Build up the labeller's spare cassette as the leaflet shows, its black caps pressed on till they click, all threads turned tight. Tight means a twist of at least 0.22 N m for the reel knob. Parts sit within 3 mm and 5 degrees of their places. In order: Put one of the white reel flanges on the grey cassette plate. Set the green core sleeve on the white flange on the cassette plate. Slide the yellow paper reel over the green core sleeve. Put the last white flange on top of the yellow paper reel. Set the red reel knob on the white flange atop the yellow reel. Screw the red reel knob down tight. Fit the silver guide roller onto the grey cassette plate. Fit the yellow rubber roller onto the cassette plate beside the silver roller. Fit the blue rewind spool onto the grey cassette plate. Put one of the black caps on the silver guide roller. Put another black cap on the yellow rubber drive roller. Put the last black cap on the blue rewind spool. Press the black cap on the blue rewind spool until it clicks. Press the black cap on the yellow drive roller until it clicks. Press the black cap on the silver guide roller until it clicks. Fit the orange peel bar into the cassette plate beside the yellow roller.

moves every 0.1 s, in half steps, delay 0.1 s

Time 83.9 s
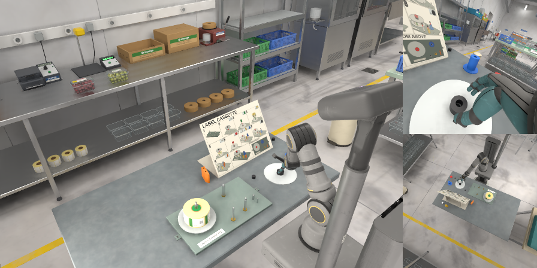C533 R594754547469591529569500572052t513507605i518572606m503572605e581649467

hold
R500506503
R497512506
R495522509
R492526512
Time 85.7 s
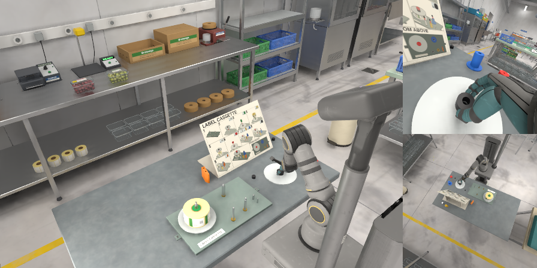C533 R593759549469591529569500572034t513515604i518562605m504562604e579654472

Rt501516496i500490498m500494499
R501494501t501515497
R500484500m500494499
R500464500t501512498i499491499m500495500
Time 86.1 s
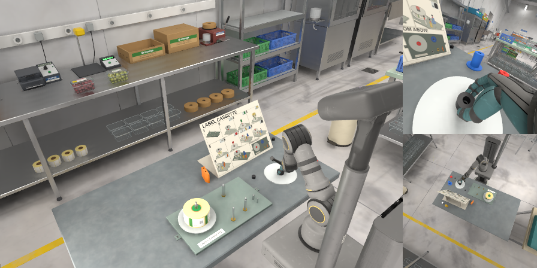C533 R593759549469591529569500572030t512518604i518561605m504561604e579654472

R500446500t501510498i499493499m500497500
R500444500
R501452501t502512498i500492498m500496499
R501470501t502514497i500491498
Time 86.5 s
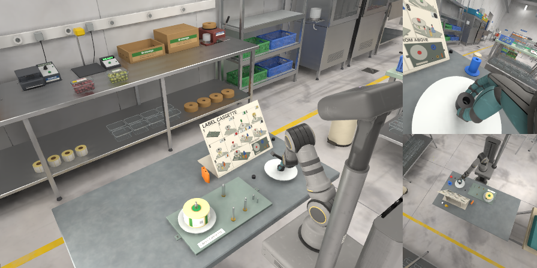C533 R593751549469591529569500572031t512518604i517561605m504561605e580650467

Rt502515496i500490497m500495498
R500496500
Rt501517496i500489497m500494498
hold
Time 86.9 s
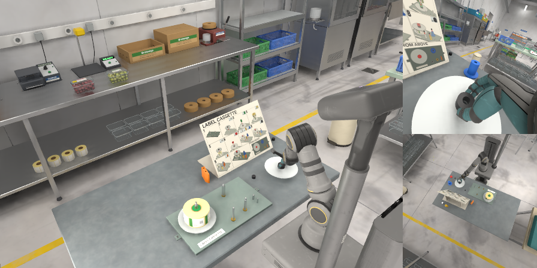C533 R593748549469591529569500572030t513518604i518560605m503560605e580648464

R497498500
R484494499500496500500
R465490500500490500500
R433480495500482500500
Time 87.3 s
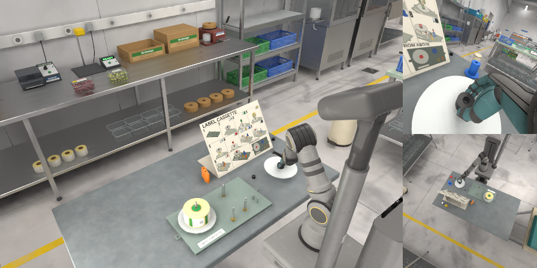C533 R591748549469591529568500573030t512518604i518560605m503560605e580648464

R404472491500476500500
R382466485500470500500
R371464480500468500500
R369462473500466500500
